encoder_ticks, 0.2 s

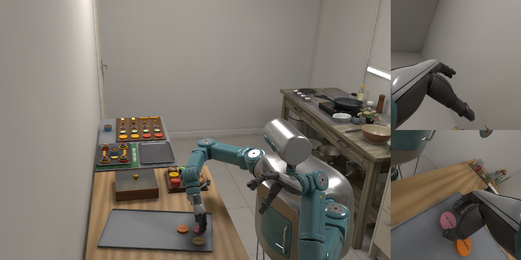R joints 78 73 -72 128 100 -58 -32, 394 -208 39, 0 0 -100, 18 98 0, 58, tips 15 10 124, 24 83 125, 6 83 125. L joints 93 36 -15 144 23 -115 38, 455 260 468, 88 9 -46, -45 -8 -89, 96, tips 15 12 123, 21 -106 124, 4 -106 125. Torso joints 218. Base. Camera 1036 1012 1059, -41 -83 -38, -90 44 3
2936,2877,1229,3499,3186,1392,1688,58,15,10,124,24,83,125,6,83,125,3110,2458,1872,3685,2314,739,2483,96,15,12,123,21,-106,124,4,-106,125,218,0,0,2048

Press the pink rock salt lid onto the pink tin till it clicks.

2912,2876,1217,3494,3165,1415,1676,54,15,13,124,24,81,125,6,82,125,3110,2458,1872,3685,2314,740,2483,96,15,12,123,21,-106,124,4,-106,125,218,0,0,2048
